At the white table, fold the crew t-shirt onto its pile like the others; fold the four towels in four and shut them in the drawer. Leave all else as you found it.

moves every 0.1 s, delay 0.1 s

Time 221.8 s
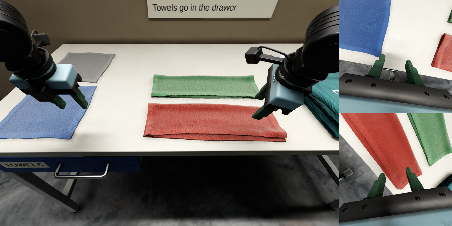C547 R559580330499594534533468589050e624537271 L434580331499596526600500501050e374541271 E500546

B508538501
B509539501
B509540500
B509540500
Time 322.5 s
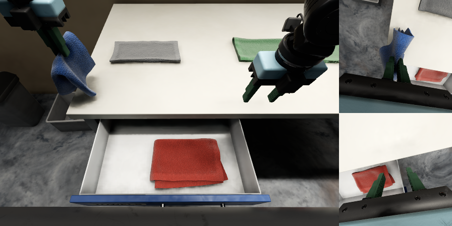C557 R558584317501599513600499500053e624536273 L428571341500600500600500500009e384538282 E500556

R525497515503500500500
R519498511502500500500
R510499507
hold
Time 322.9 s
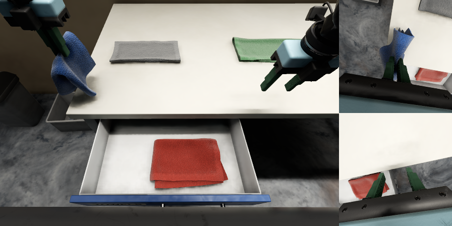C557 R569583324500599517600500501053e629537267 L428571341500600500600500500009e384538282 E500556

R500500500
hold
hold
L507500494
L514500487e498496498
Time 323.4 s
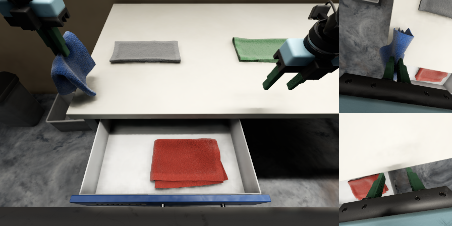C557 R570583324500599517600500500053e629537267 L428571341500600500600500500009e384538282 E500556

L519500480e497490497
L523499477
L526499474
L528500472
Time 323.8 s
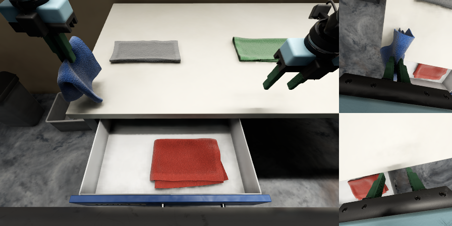C557 R570582324500599517600500500053e629537267 L436571334500600501600500500009e383535281 E500556

L530500470
L532500470
L533500469499499500500e510495508
L533500470e512494508
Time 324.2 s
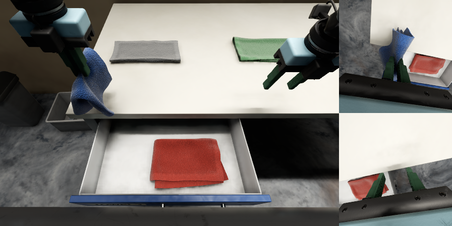C557 R570582324500599517600500500053e629537267 L449571321500600501600500500009e385535283 E500556

L532500472e514495509
L530500473
L529500476
L527500480
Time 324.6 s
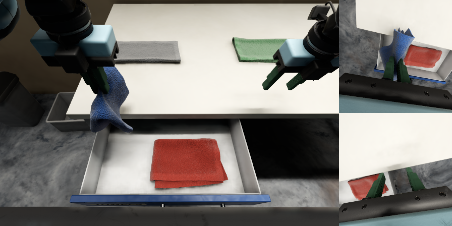C557 R570583324500599517600500500053e629537267 L463572309500600500600500501009e392533287 E500556

L525503483
L525506484
L525511485
L525515485
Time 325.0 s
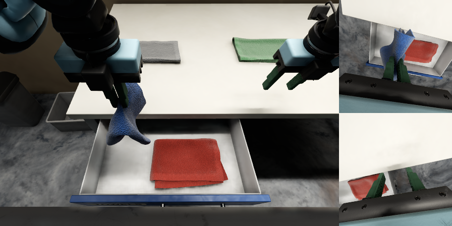C557 R570583324500599517600500500053e629537267 L475573301500600500600500501009e400533291 E500556

L524519486
L523521487e520505508
L521523489
L518523491
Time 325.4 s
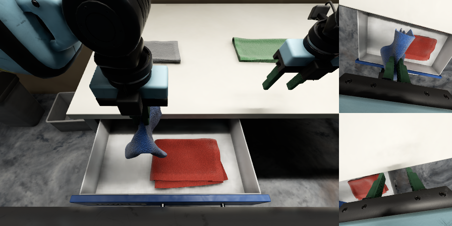C557 R570583324500599517600500500053e629537267 L485581295500600500600500501009e409535295 E500556

L512523493
L508522496
L503520499500500499500
L499520499500500498500
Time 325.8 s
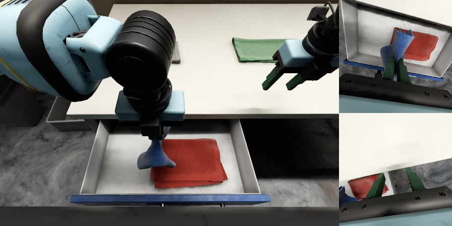C557 R570583324500599517600500500053e629537267 L491591292500600500600500501009e415540298 E500556

L495519500500500497500
L493520500500500497500
L493519500500500497500e488518496
L492517500
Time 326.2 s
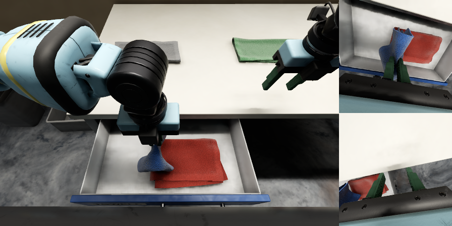C557 R570583324500599517600500500053e629537267 L490600292503600500600497501009e411546297 E500556

L491515500500500498500
L489514500
L486513500500500498500
L484512500
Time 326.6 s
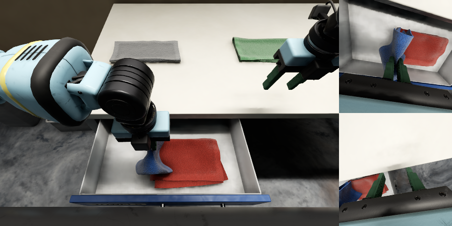C557 R570583324500599517600500500053e629537267 L486606292506600500600494501009e406552294 E500556

L483511500
L483511500500500499500
L483512500
L483512499500500498500
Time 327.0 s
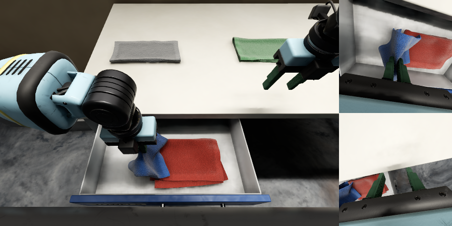C557 R570583324500599517600500500053e629537267 L478611292508600500600492501009e397555290 E500556

L483513500
L483514500500500499500
L483516500500500499500
L483516500500500498500
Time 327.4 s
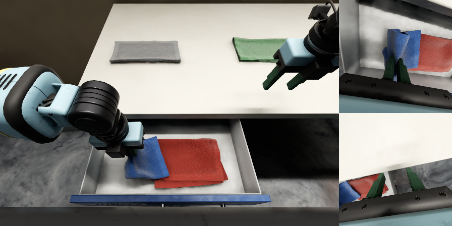C557 R570583324500599517600500500053e629537267 L471617292509600500600491501009e389558285 E500556

L484516500
L485514500500500499500
L488511500500500499500e489501490
L491508500e492499493
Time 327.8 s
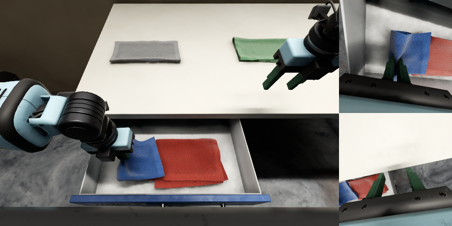C557 R570583324500599517600500500053e629537267 L464624292511599500599489501009e382561279 E500556

L496504500
L499502500
hold
L500500500500500499500
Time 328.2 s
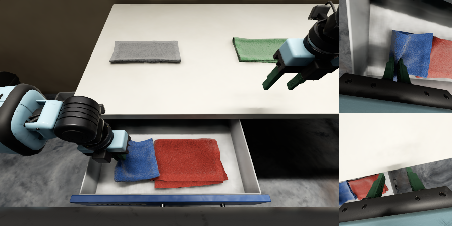C557 R570583324500599517600500500053e629537267 L462627292512599500599488501009e380561277 E500556

hold
hold
hold
hold
L498502500
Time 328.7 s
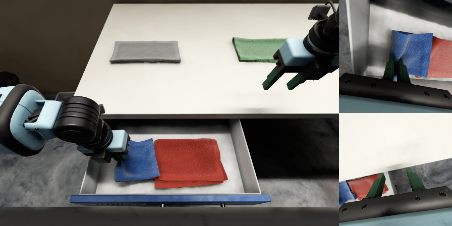C557 R570583324500599517600500500053e629537267 L462627292512599500599488501009e380561277 E500556

L495504500
L493506500
L492507500
L491508500
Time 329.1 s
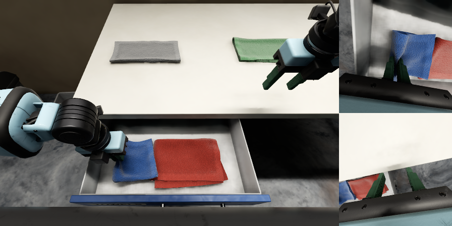C557 R570583324500599517600500500053e629537267 L459628292513599500599487501009e379561275 E500556

L490508500
L490508500
L492508500
L494506500
